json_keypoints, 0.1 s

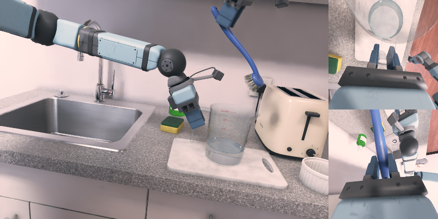R 729 176 1290, -2 41 -91, -92 -36 -14, 24. L 674 175 1020, 36 -36 -86, -71 -71 0, 22. Camera 207 -271 1234, 59 76 -29, 80 -59 10
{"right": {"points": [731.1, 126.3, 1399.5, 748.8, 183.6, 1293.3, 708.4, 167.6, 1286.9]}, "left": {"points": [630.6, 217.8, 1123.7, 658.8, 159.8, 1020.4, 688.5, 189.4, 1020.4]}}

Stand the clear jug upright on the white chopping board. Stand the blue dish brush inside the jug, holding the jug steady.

{"right": {"points": [732.4, 131.5, 1390.6, 737.8, 186.4, 1283.6, 718.5, 181.6, 1282.0]}, "left": {"points": [630.3, 217.7, 1124.3, 666.3, 167.8, 1020.8, 680.4, 181.9, 1020.8]}}
